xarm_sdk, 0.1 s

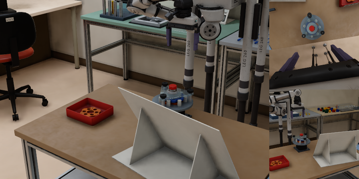R 581 38 1090, 0 1 -100, 1 -100 -1, 110. Base. Camera 2000 778 1591, -75 -52 -40, -56 83 -1
arm.set_servo_cartesian([580.9, 37.7, 1089.7, -179.6, -0.2, 0.6])
arm.set_gripper_position(850)
base.move(0.0, 0.0, 0.0)

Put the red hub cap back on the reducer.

finish()
